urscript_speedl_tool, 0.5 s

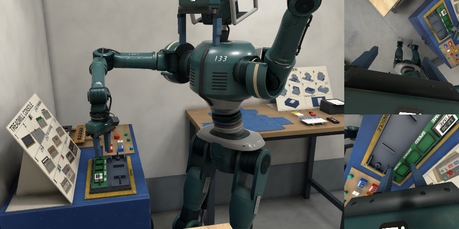R -263 496 1161, 0 100 0, -49 0 -87, 43. L 73 87 973, 0 100 0, -72 0 70, 110. Base. Camera 1472, -1 30 96, 100 2 0

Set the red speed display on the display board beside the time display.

speedl(in_tool([-0.129, -0.193, 0.004, -0.01, 0.01, 1.24]), a=5) # right
rq_move(155) # right
speedl(in_tool([0.000, 0.000, 0.000, 0.00, 0.00, 0.00]), a=5) # left
rq_move(0) # left
set_base([0.000, 0.000, 0.000])
